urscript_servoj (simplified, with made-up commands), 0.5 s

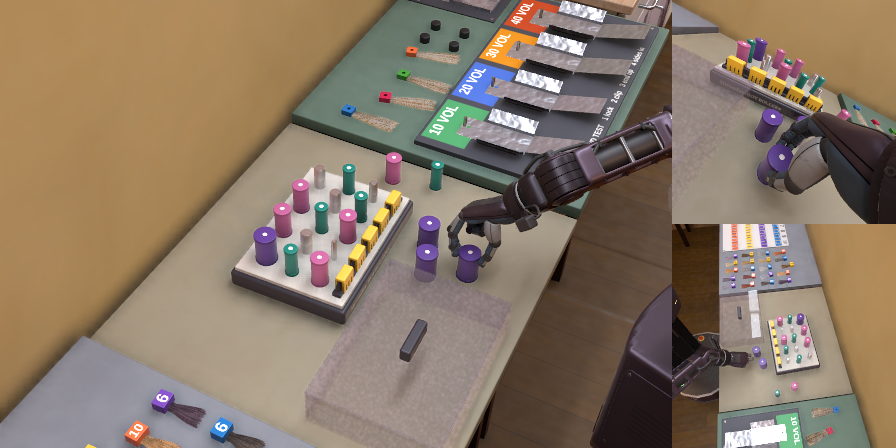R joints 100 62 -112 127 55 -47 75, 457 -134 46, -4 26 -97, 98 18 0, 30, tips 13 17 104, 20 60 105, 6 60 105, -8 34 52, -18 33 47. Torso joints 549. Base. Camera -85 672 1049, 52 -49 -70, -69 -72 -1
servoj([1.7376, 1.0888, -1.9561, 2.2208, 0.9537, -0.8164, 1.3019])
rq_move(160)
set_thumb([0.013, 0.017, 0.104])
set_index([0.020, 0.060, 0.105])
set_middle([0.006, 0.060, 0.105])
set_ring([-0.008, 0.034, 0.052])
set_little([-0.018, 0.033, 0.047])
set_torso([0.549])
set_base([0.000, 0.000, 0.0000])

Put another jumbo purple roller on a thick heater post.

servoj([1.7853, 1.0847, -1.9351, 2.2232, 1.0256, -0.8506, 1.2824])
rq_move(207)
set_thumb([0.014, 0.029, 0.102])
set_index([0.019, 0.054, 0.104])
set_middle([0.006, 0.056, 0.104])
set_ring([-0.008, 0.034, 0.048])
set_little([-0.018, 0.033, 0.044])
set_base([0.000, 0.000, -0.0004])
